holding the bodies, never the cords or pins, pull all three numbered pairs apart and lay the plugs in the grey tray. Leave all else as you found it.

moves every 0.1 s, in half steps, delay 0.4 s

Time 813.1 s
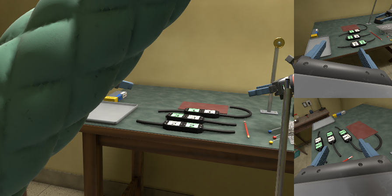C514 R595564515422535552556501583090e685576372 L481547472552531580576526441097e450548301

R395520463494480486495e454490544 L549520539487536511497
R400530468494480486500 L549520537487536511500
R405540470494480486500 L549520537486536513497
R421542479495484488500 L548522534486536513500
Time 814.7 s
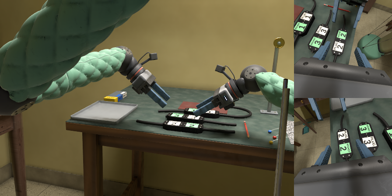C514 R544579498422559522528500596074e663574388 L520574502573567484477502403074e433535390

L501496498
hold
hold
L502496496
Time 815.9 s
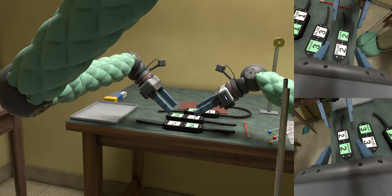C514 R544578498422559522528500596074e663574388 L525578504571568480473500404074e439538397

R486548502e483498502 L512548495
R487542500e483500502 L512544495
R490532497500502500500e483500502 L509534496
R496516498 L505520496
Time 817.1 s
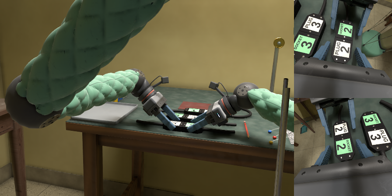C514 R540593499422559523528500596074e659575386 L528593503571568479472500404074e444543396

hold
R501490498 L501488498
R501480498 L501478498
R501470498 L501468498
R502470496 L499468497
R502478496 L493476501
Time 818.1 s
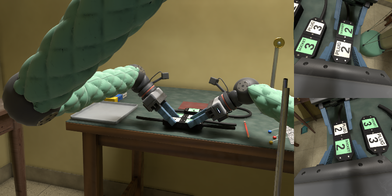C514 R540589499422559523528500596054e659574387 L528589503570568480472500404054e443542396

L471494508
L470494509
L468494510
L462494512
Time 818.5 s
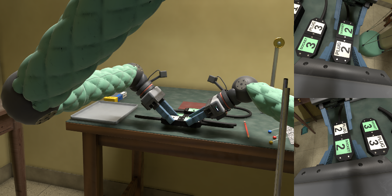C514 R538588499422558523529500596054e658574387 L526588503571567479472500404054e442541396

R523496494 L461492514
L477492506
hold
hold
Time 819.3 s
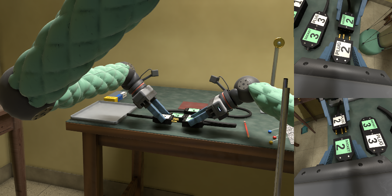C514 R540588499422559523528500596054e659574387 L519588505570568479472500404054e440539397

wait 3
R501510498 L493488501
R501522498 L485478503
R502524496 L483468502
R504516497500500500520 L488464501
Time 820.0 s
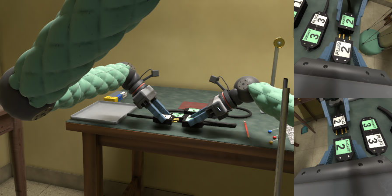C514 R540588499422559523528500596054e659574387 L519588505570568479472500404054e440539397

R503508499 L482456504
L469454508
R501498498 L440464520500490500500
R501494498 L414476530500480500500
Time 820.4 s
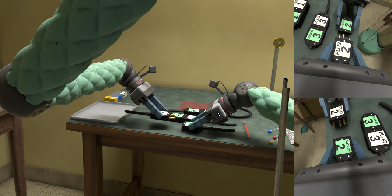C514 R540592499422559523528500596054e659575386 L517584506571568480472500404054e439538397

R504478497 L397486537500472500500
R506454497 L397492537500468500500
R510432498501502498500e507488526 L393494541502464501500
R512422506 L391498540502462501500
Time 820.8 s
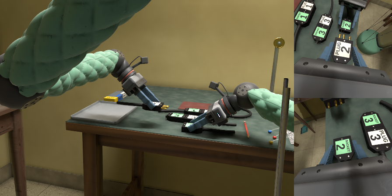C514 R540593499422558523528500596054e659575386 L507576509571568483477500403054e435533397

R520432531499504497500 L395508537500464500500
R528452558498506495500 L405516534500468500500
R529482574497508494500 L428526525500476500500
R530504577498506495500e488466557 L450530517501484503500
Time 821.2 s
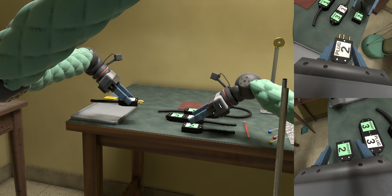C514 R541583499423559524529500596074e660574387 L484576518574568500500500400054e429529392

R525512565500504496500e490470549 L476520508
R520508549501502498500e491476538
R510502523
hold
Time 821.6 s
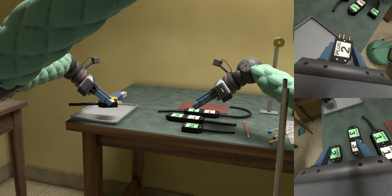C514 R546576512426562526533501594074e660569396 L466580524572567515520500402054e428528390

R502496496
hold
hold
hold
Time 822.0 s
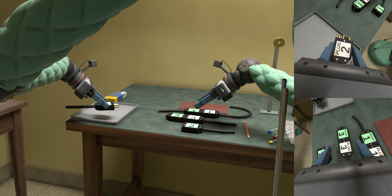C514 R549578521427563526534500594074e660565403 L464582525571568516522500402054e428528390

L500516496
L498536495
L499542493500498500500
L498532495
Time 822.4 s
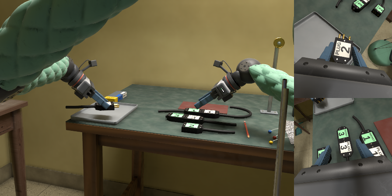C514 R549578521427563527534500594074e660565403 L464582525571568516522500402054e428528390

L500520496
L501508498500500500510
hold
L500498496
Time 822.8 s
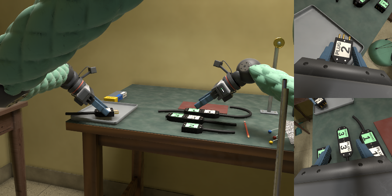C514 R549578521427563527534500594074e660565403 L464590525571568517523500403054e430531390

hold
hold
hold
L501472498
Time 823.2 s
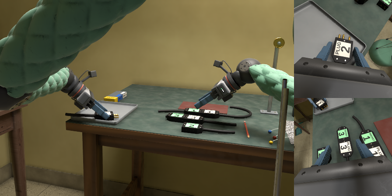C514 R549578521427563527534500594074e660565403 L464592525571568517523500403064e431532390

L499446497
L496422495500506500500
L504410493501512498503
L530412498500518496500
L564430502500522496500
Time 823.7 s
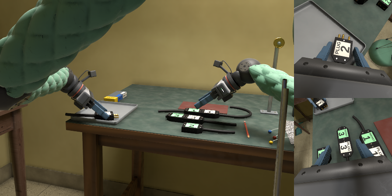C514 R549578521427563527534500594074e660565403 L464591525571568516523500403064e430531390

L591458507499524497500
L603486506499524497503
L607500507500524496500
L605500506500524496500
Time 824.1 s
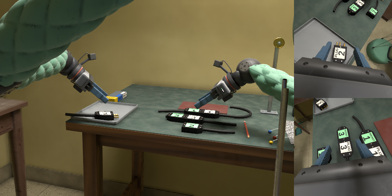C514 R549578521427563527534500594074e660565403 L465574524573567511515500401067e427526391

L610500506500524496500
R502496496 L605504506500524496503
L605508503500524496500
L604514500500524496500
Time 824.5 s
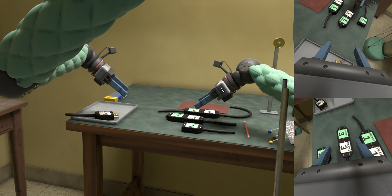C514 R549578521427563527534500594074e660565403 L485570526576565498498499400070e433529400

L601518497501522498500
L593522495501520498500
L578520493501514498500
L556518493
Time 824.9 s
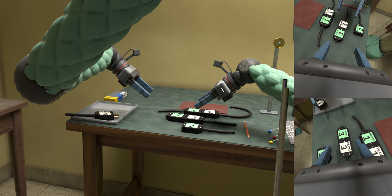C514 R549578521427563527534500594074e660566402 L508572528576563484480499402073e445535411

L530510495500502500500
R499496497 L512502495
hold
hold
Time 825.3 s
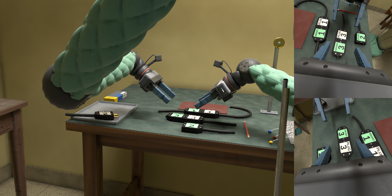C514 R549578521427563527534500594074e660566402 L527577528574562473466500406073e456540419

R498516499 L505516496
R493536501 L509536496
R489550503 L513550493
R488550505 L510550494
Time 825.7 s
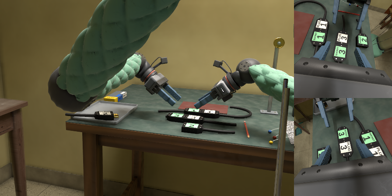C514 R549578521427563527534500594074e659565403 L531578528574561473465500406073e458541419

R492544503 L510544494
R493534501 L509534496
R496518500 L506518497
hold
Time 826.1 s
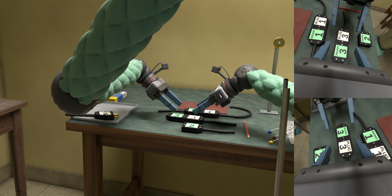C514 R548585521427563527534500594074e657566402 L532585527574561473465500406073e460543419

R501498498 L502498496
R502498496500500500466 L502498496500498500467
hold
hold
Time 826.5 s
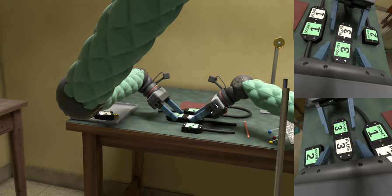C514 R546593522427563526534500594074e654567401 L534593527574561473465500406073e463546419

hold
hold
hold
hold
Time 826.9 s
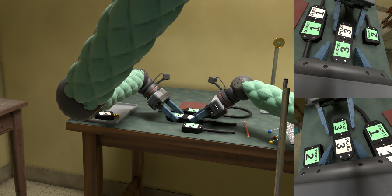C514 R546594522427563526534500594054e654567401 L534594527574561473466500406061e463546418

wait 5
R503486499 L499488497
R503476499e501488516 L499478497
R503468499 L499470497
R504470497 L502470496
R512478495 L502478496
R518488491
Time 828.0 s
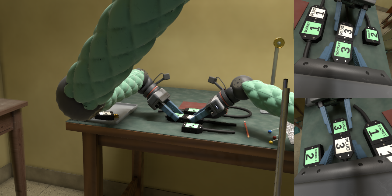C514 R546593522427563526534500594054e654567401 L534593527574561473466500406055e463546418

R523494490
R525496491
R528496490
R530494491
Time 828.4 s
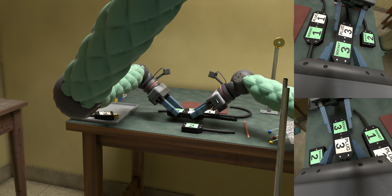C514 R546588522427563526534500594054e656566402 L534588526575561473466500406055e461545418

R531494489
R532494490
R536494487 L478494507
R536494487
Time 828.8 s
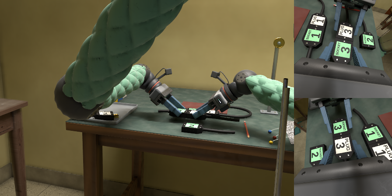C514 R548588521427563527535500594054e657567400 L536588526575560473466500406055e462546418

R521496491
hold
R502496496
R501496498
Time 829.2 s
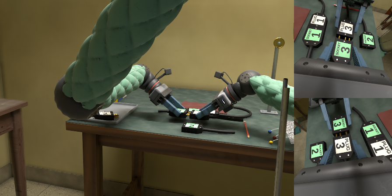C514 R552588520427563526534500594054e660568399 L535588526575561473466500406055e462545418

R501498498 L502498496
R495504502 L502510496
R487510502 L501522498
R490516502 L501524498
R496518498 L501516498
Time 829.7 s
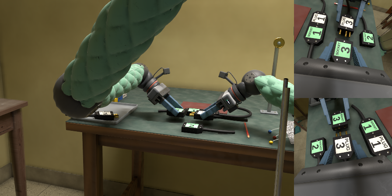C514 R555588519427563526534500594054e662568398 L534588527574561473466500406055e461545418

R501514498e495494509 L502506496
R501508498500500500511 L502500496502500501519
hold
L501496498500500500500
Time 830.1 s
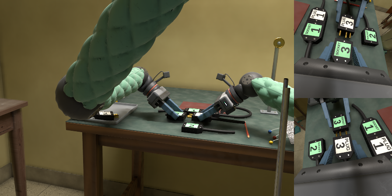C514 R553591520427563526534500594054e660568398 L534592527574561473466500406055e463546418

L501496498
hold
hold
R502492496 L502492496
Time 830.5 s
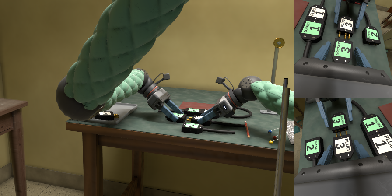C514 R553593520427563526534500594065e660568398 L534594527574562474466500406074e463546418

R511474492 L507476495
R522456489500500500503 L515460492e498490512
R532436485 L535452485503500504500
R540420485502498501506 L552456478503500508500
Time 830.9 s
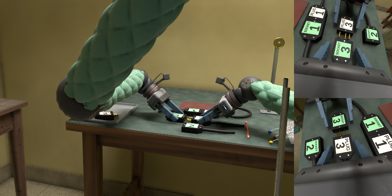C514 R553594520427563526534500594065e660568398 L534594527574561473466500406074e463546418

R543412482502496501500 L566472474503500511500
R543418482500494500503e537482519 L568488474503500511500
R533432484499494502500 L559500477503500508500
R528446490 L545500483503500506500
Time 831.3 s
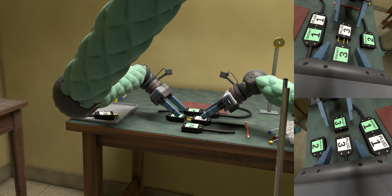C514 R556586518427564526534500594065e664568398 L537588525574562474466500406074e461545418

R514468491500498500500 L523498490
L508496493
hold
hold
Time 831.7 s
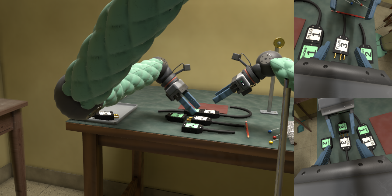C514 R565570515426563524531500595074e673566399 L550585521569568475466500406074e462546418

hold
hold
R503496499 L506516497500502500500
L512532495
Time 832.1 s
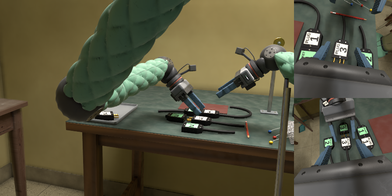C514 R566566514426563524531500595074e674566399 L553585519568569476466500406074e463546417

L514536494500502500500
L512530495
L507518495
L505508496
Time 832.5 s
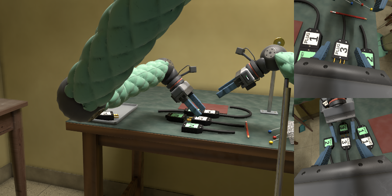C514 R567566514426563524531500595074e674566399 L554587519568569475465500406074e463547417

hold
R502498496
L501496498500500500466
hold
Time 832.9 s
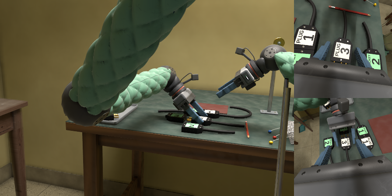C514 R567566515426563524531500595074e674566400 L556593519568569475465500406074e466549417

L501498498
hold
hold
hold
L499474497
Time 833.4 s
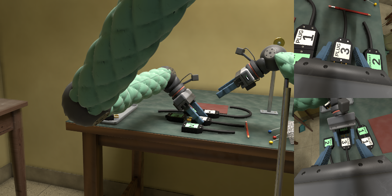C514 R567566514426563524531500595074e674566399 L556594519568569474465500406055e466549417

L496448498
L479422505502498501500
L460418508500496500500
L431436516500492500500
L410464521500490500500
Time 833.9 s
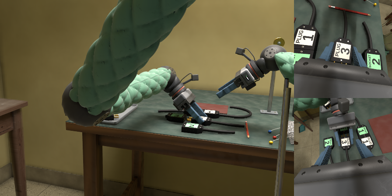C514 R567566514426563524531500595074e674566399 L556592518568569474465500406054e466549417

L396482527500490500500
L395490528500490500500
L396494527500490500500
L397496525500490500500
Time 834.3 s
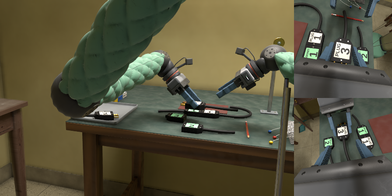C514 R567566514426563524531500595074e674566399 L548578521568570477468500405054e459544417

L394494526500490500500
L394494526500490500500
L394494526500490500500
L396494527502490501500
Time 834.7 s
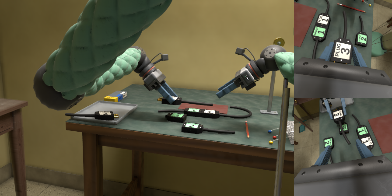C514 R567566514426563524531500595074e674566399 L525576527570569482475500403054e451538414

L393494527502490501500
L394496526499490502500
L395498524499488502500
L397500525502490501500
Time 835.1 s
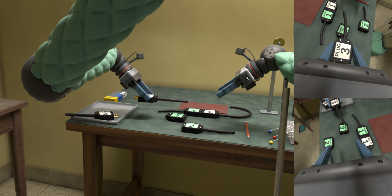C514 R567566514426563524531500595074e674566399 L503576532571569487482500402054e445534413

L399508524502490501500
L412516522500490500500
L431526516
L454528510499496502500
